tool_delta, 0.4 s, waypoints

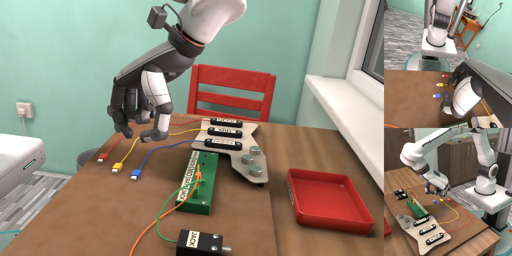R -88 263 534, -3 97 -24, -79 13 60, 11, tips 25 43 155, 25 90 157, 8 62 105, -14 57 93, -31 56 84. Base. Camera 1106, 2 40 92, 100 -6 0

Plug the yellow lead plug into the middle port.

R504549519504522449499t500500500i500500500m500500500r500500500l501500500
